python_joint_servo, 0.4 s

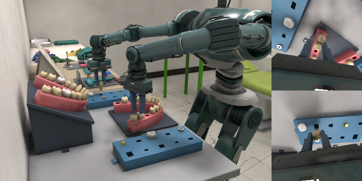R joints 79 47 -83 85 -97 89 -62, 524 -274 102, 0 0 -100, -99 -16 0, 25. L joints 98 29 -109 93 -83 74 -97, 479 111 103, 0 0 -100, 34 -94 0, 34. Torso joints 432. Base. Camera 799 886 469, -35 -88 -33, -92 38 -2
right.servo_j([1.386, 0.813, -1.440, 1.477, -1.699, 1.556, -1.075])
right.gripper.move(0.025)
left.servo_j([1.710, 0.498, -1.905, 1.630, -1.457, 1.298, -1.696])
left.gripper.move(0.034)
torso.move(0.432)
base.move(0.000, 0.000, 0.000)

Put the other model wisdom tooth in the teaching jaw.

right.servo_j([1.437, 0.714, -1.432, 1.553, -1.674, 1.617, -1.310])
right.gripper.move(0.020)
left.servo_j([1.755, 0.702, -1.946, 1.902, -1.515, 1.285, -1.334])
